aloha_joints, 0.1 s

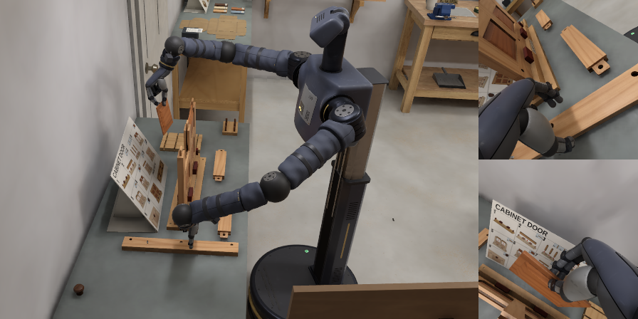R joints 87 40 -68 82 75 -86 54, 633 -196 403, -20 28 -94, 96 -15 -25, 1, tips 16 38 125, 23 54 125, 6 52 125, -10 43 56, -22 42 51. L joints 67 28 -95 45 -54 67 77, 575 192 59, 0 1 -100, 26 97 1, 59, tips 15 -10 124, 24 -83 125, 7 -84 126, -10 -40 66, -21 -39 60. Torso joints 788. Base. Camera 759 1440 1268, -22 -80 -56, -97 23 5
[1.168, 0.484, -1.658, 0.790, -0.941, 1.178, 1.351, 0.61, 0.015, -0.010, 0.124, 0.024, -0.083, 0.125, 0.007, -0.084, 0.126, -0.010, -0.040, 0.066, -0.021, -0.039, 0.060, 1.522, 0.707, -1.180, 1.440, 1.313, -1.495, 0.949, 0.01, 0.016, 0.038, 0.125, 0.023, 0.054, 0.125, 0.006, 0.052, 0.125, -0.010, 0.043, 0.056, -0.022, 0.042, 0.051, 0.788, 0.000, 0.000, 0.000]

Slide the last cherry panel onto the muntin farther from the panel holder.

[1.164, 0.480, -1.657, 0.782, -0.940, 1.177, 1.346, 0.61, 0.015, -0.010, 0.124, 0.024, -0.083, 0.125, 0.007, -0.084, 0.126, -0.010, -0.040, 0.066, -0.021, -0.039, 0.059, 1.601, 0.633, -1.199, 1.462, 1.321, -1.560, 1.025, 0.00, 0.017, 0.060, 0.116, 0.022, 0.046, 0.122, 0.005, 0.040, 0.118, -0.011, 0.042, 0.056, -0.022, 0.042, 0.051, 0.791, 0.000, 0.000, 0.000]
